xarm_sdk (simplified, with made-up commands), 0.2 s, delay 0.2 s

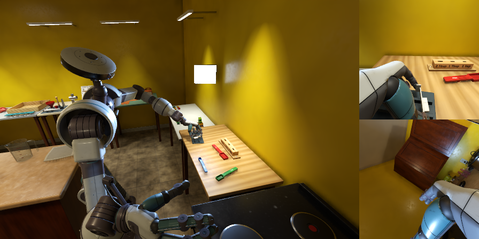R 375 -685 476, 98 12 16, 8 -97 22, 119, tips 21 -14 152, 30 130 154, 6 130 155. L 706 312 51, 15 -54 -83, -98 -20 -4, 45, tips 21 -14 153, 22 -101 154, 9 -56 78. Base. Camera 296 -958 818, 18 89 -41, 97 -22 -5
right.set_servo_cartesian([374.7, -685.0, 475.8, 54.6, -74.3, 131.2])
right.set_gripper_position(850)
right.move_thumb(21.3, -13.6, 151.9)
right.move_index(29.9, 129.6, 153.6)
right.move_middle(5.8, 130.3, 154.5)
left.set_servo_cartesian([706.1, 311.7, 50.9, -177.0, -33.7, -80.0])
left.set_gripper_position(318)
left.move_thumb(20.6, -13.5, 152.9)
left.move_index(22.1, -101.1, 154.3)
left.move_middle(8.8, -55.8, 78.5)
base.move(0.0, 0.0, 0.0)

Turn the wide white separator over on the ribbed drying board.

right.set_servo_cartesian([375.0, -685.3, 475.5, 54.5, -74.3, 131.2])
right.move_thumb(21.2, -13.5, 151.9)
left.set_servo_cartesian([705.6, 311.5, 47.1, -176.9, -34.3, -79.8])
left.set_gripper_position(212)
left.move_thumb(20.8, -22.2, 152.3)
left.move_index(22.9, -92.9, 153.8)
left.move_middle(8.8, -55.8, 78.4)
